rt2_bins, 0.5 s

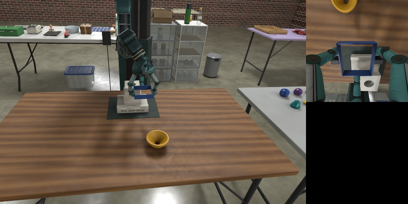R 457 244 176, 2 4 -100, -13 -99 -4, 94, tips 0 -57 152, 49 28 152, -46 26 153. Base. Camera 1224 478 623, -82 -19 -54, -26 96 5

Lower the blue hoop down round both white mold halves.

0 70 68 139 134 126 125 118 128 128 128 128 128 127 127 129 128 128 128 128
